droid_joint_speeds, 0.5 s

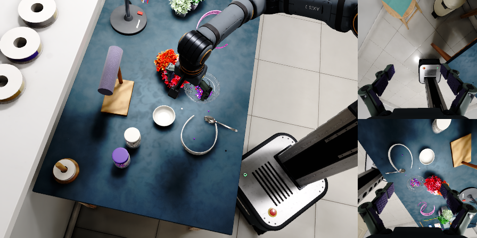R joints 2 59 108 59 -104 -9, 412 -419 264, -5 -3 -100, 41 -91 1, 106. L joints 50 0 53 0 -102 0, 641 215 239, 0 0 -100, 0 -100 0, 106. Torso joints 827. Camera 727 -102 1097, -26 -27 -93, -83 55 8

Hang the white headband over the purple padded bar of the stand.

[-0.25, -0.87, 0.15, -0.93, -0.07, -0.47, 0.00, 0.00, 0.00, 0.00, 0.00, 0.00, 0.00, 0.00, 0.000]
